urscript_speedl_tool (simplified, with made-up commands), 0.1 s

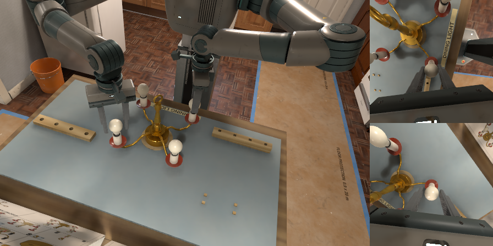R -160 620 537, 0 100 0, -93 -1 -36, 54. L 100 620 669, 0 100 0, -1 0 100, 42. Base. Camera 757, 8 73 68, 99 -10 0

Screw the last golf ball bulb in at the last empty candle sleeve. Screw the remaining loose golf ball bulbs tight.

right: speedl(in_tool([-0.001, 0.005, -0.003, 0.00, -0.02, 2.00]), a=5)
right: rq_move(185)
left: speedl(in_tool([-0.008, -0.001, 0.001, 0.07, 0.01, 0.09]), a=5)
left: rq_move(148)
set_base([0.000, 0.000, 0.00])
